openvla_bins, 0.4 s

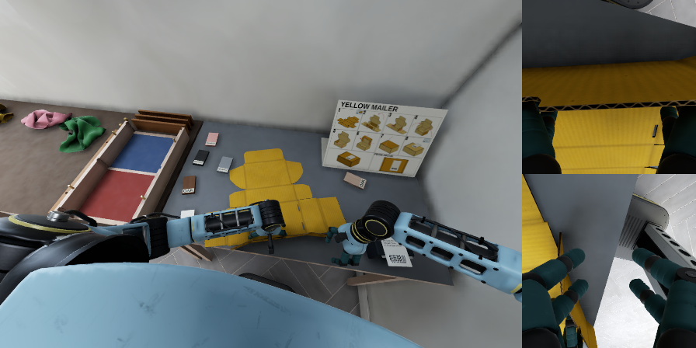R 245 244 609, -17 63 76, 7 77 -63, 45, tips 19 -31 131, 19 31 131, -19 30 131, -19 -31 131. L 24 217 717, -1 47 88, -100 6 -4, 112, tips 19 66 131, 19 -66 131, -19 -66 131, -19 66 131. Base. Camera 1547, 0 -54 -84

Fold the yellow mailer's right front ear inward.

137 130 163 153 119 118 86 128 131 128 128 126 128 128 126 128 128 130 128 131 130 137 129 123 118 254 128 128 128 128 128 128 128 128 128 128 128 128 128 128 128
